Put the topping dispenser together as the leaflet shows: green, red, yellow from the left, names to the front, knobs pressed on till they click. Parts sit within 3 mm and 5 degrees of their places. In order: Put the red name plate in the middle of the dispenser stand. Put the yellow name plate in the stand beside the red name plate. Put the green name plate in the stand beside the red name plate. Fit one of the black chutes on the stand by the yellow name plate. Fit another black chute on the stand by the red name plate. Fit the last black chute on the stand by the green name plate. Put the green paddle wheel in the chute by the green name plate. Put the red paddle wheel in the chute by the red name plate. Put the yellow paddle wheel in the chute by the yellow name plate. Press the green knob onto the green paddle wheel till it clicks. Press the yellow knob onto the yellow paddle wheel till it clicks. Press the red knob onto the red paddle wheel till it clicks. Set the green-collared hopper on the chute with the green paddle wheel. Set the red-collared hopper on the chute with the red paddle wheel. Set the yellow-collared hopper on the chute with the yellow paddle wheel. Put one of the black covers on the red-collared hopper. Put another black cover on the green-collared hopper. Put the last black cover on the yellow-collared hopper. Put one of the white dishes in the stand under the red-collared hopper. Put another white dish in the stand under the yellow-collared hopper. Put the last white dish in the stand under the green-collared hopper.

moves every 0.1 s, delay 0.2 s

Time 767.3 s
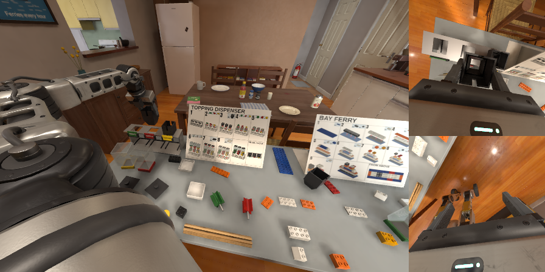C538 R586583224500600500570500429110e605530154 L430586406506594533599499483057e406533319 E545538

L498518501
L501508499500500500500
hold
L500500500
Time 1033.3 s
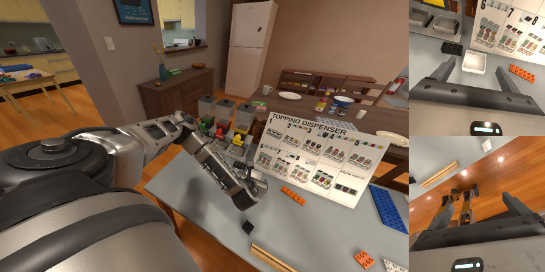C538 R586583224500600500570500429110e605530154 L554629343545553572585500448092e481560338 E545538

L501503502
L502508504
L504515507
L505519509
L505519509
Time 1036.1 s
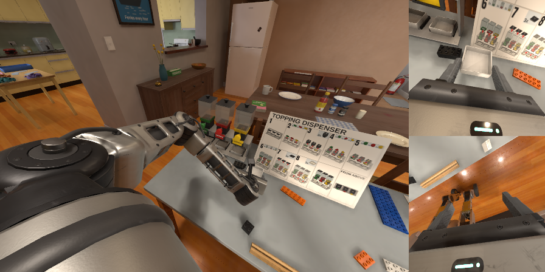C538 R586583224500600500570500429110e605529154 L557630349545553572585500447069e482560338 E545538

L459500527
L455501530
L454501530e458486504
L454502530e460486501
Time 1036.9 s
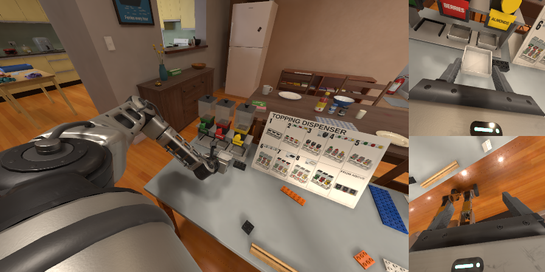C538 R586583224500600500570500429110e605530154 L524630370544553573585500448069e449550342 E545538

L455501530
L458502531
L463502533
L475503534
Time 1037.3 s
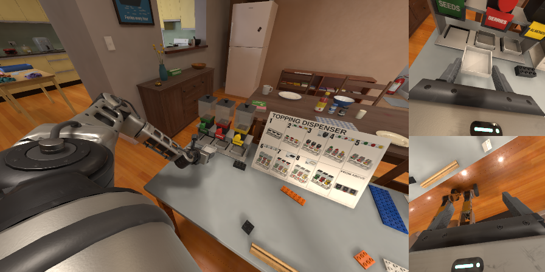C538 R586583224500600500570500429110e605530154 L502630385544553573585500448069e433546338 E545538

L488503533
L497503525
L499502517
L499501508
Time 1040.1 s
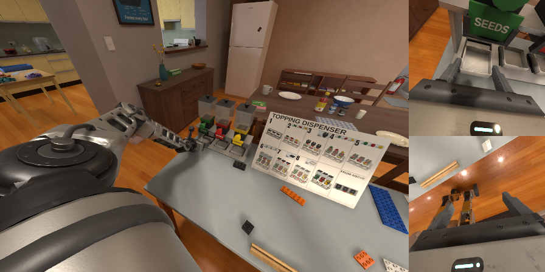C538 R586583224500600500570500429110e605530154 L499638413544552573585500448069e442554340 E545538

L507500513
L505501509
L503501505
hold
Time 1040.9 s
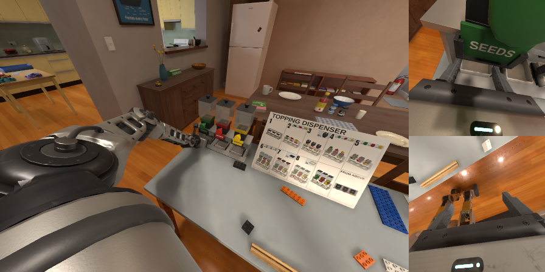C538 R587583224500600500570500429110e605530155 L503639421544553573585500448069e449558340 E545538

L492496489
L487493479
L481490469
L478483463
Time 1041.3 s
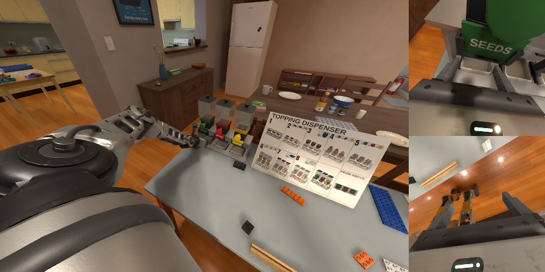C538 R586583224500600500570500429110e605530154 L502638418544553573585500448077e447556340 E545538

L477476461
L479467465
L482461469
L485461473
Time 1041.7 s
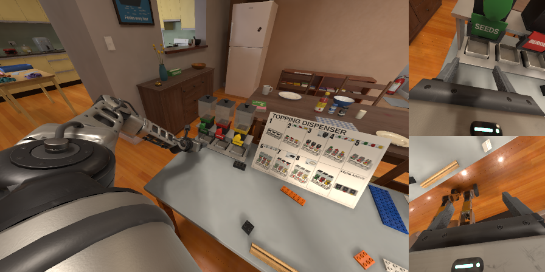C538 R586583224500600500570500429110e605530154 L492631403544553573586500448077e430546337 E545538

L487466478
L491476485
L495485491
L498493496
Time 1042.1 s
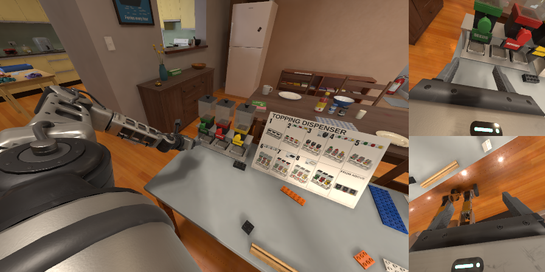C538 R586583224500600500570500429110e605530155 L485615391544553573586500448077e414537327 E545538

L500498499
hold
hold
hold
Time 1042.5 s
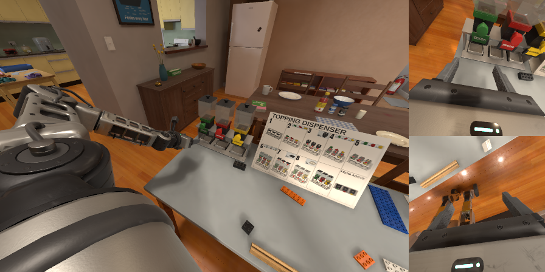C538 R586583224500600500570500429110e605530154 L484611389544553573585500448077e410536324 E545538

hold
hold
hold
hold
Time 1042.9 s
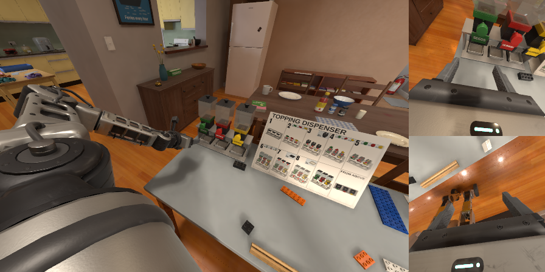C538 R586583224500600500570500429110e605530154 L484611389544553573585500448077e410536324 E545538

hold
hold
hold
hold
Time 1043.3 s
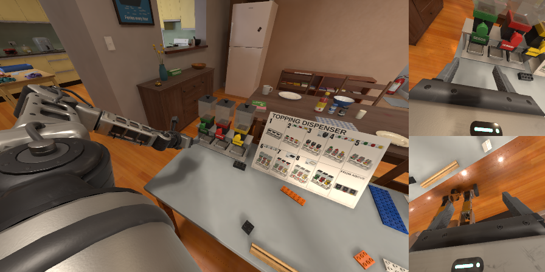C538 R586583224500600500570500429110e605530154 L484611389544553573585500448077e410536324 E545538

done
